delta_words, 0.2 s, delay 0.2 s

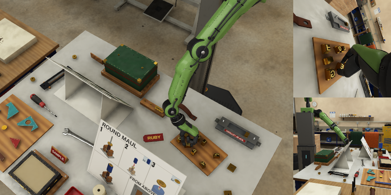R 185 1298 657, -8 90 -42, 99 3 -13, 9, tips 15 30 125, 15 65 126, 6 44 74, -10 40 66. Base. Camera 2150, -1 81 58, 100 1 0

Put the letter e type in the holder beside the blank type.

R up 25 near 2 tipaway 3 ccw 3 tipright 2 close 9t501513497i501490497m500500496r500500496 B500500500
